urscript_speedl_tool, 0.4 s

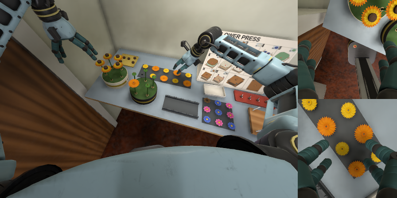R 197 429 478, -23 94 27, 78 1 63, 57, tips 19 -37 131, 19 36 131, -19 37 131, -19 -37 131. L -299 271 370, 0 100 0, 99 0 14, 112, tips 19 66 131, 19 -66 131, -19 -66 131, -19 66 131. Base. Camera 551, 0 86 51, 100 0 0

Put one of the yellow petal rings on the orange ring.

speedl(in_tool([-0.055, 0.165, 0.085, 0.04, -0.09, -0.13]), a=5) # right
rq_move(124) # right
set_thumb([0.000, 0.000, 0.000]) # right
set_index([0.000, 0.000, 0.000]) # right
set_middle([0.000, 0.000, 0.000]) # right
set_ring([0.000, 0.000, 0.000]) # right
speedl(in_tool([0.000, 0.000, 0.000, 0.00, 0.00, 0.00]), a=5) # left
rq_move(0) # left
set_thumb([0.000, 0.000, 0.000]) # left
set_index([0.000, 0.000, 0.000]) # left
set_middle([0.000, 0.000, 0.000]) # left
set_ring([0.000, 0.000, 0.000]) # left
set_base([0.000, 0.000, 0.000])
